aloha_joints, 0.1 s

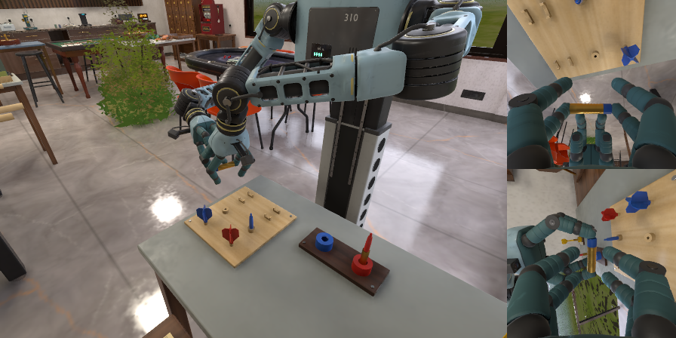R joints 12 38 -22 102 -82 56 -65, 481 -88 156, 25 90 -37, -10 -35 -93, 26, tips 19 -21 131, 19 21 131, -19 21 131, -19 -21 131. L joints 85 15 -97 76 100 -68 -138, 495 -36 144, -8 -30 -95, 96 -27 0, 45, tips 19 31 131, 19 -31 131, -19 -33 131, -19 33 131. Torso joints 745. Base. Camera 828 403 487, -59 -61 -53, -71 70 -2
[1.476, 0.263, -1.689, 1.322, 1.747, -1.185, -2.407, 0.41, 0.019, 0.031, 0.131, 0.019, -0.031, 0.131, -0.019, -0.033, 0.131, -0.019, 0.033, 0.131, 0.203, 0.671, -0.387, 1.788, -1.424, 0.981, -1.135, 0.23, 0.019, -0.021, 0.131, 0.019, 0.021, 0.131, -0.019, 0.021, 0.131, -0.019, -0.021, 0.131, 0.745, 0.000, 0.000, 0.000]

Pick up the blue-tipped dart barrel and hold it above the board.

[1.476, 0.264, -1.689, 1.323, 1.746, -1.184, -2.408, 0.41, 0.019, 0.031, 0.131, 0.019, -0.031, 0.131, -0.019, -0.018, 0.128, -0.019, 0.017, 0.128, 0.212, 0.644, -0.417, 1.781, -1.461, 0.947, -1.109, 0.24, 0.019, -0.021, 0.131, 0.019, 0.021, 0.131, -0.019, 0.022, 0.131, -0.019, -0.022, 0.130, 0.745, 0.000, 0.000, 0.000]
